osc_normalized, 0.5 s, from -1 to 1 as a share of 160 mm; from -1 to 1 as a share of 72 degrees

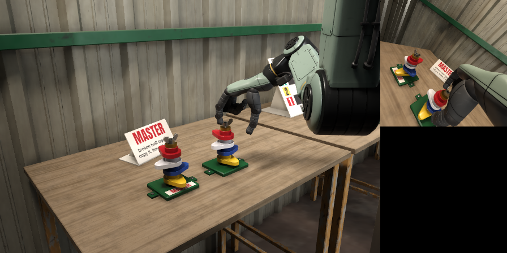R 483 -79 152, 17 12 -98, 78 59 20, 48, tips 20 9 149, 20 99 150, 8 52 90, -13 48 80. Base. Camera -238 414 427, 86 -42 -31, -44 -90 -3

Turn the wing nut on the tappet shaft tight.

[0.005, -0.248, -0.003, 0.000, 0.000, 0.000, 0.11, 0.000, 0.000, 0.000, 0.005, 0.016, 0.000, 0.000, 0.000, 0.000, 0.000, 0.000, 0.000, 0.000, 0.000, 0.000]
